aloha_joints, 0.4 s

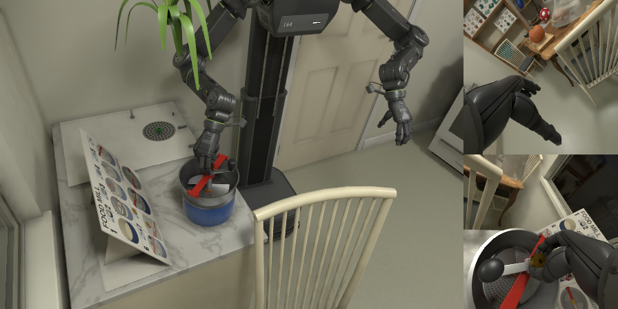R joints -2 43 -1 101 14 -73 55, 465 -449 198, 0 1 -100, 73 -68 -1, 23, tips 13 21 104, 21 56 106, 5 58 105, -8 34 49, -18 34 45. L joints 47 44 -66 108 27 -72 62, 533 160 256, 0 0 -100, -100 0 0, 81, tips 13 10 103, 18 -89 104, 3 -89 105, -11 -90 102, -24 -88 86. Torso joints 938. Base. Camera 1180 -667 898, -70 28 -65, 33 94 6
[0.826, 0.763, -1.158, 1.877, 0.477, -1.254, 1.083, 1.00, 0.013, 0.010, 0.103, 0.018, -0.089, 0.104, 0.003, -0.089, 0.105, -0.011, -0.090, 0.102, -0.024, -0.088, 0.086, -0.034, 0.745, -0.025, 1.765, 0.236, -1.266, 0.963, 0.29, 0.013, 0.021, 0.104, 0.021, 0.056, 0.106, 0.005, 0.058, 0.105, -0.008, 0.034, 0.049, -0.018, 0.034, 0.045, 0.938, 0.000, 0.000, 0.000]

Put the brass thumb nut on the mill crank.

[0.827, 0.765, -1.156, 1.875, 0.481, -1.252, 1.080, 1.00, 0.013, 0.010, 0.103, 0.018, -0.089, 0.104, 0.003, -0.089, 0.105, -0.011, -0.090, 0.102, -0.024, -0.088, 0.086, 0.412, 1.069, -0.778, 1.705, 0.419, -1.450, 1.778, 0.10, 0.014, 0.026, 0.103, 0.019, 0.053, 0.104, 0.005, 0.054, 0.104, -0.008, 0.035, 0.048, -0.018, 0.035, 0.043, 0.937, 0.000, 0.000, 0.000]
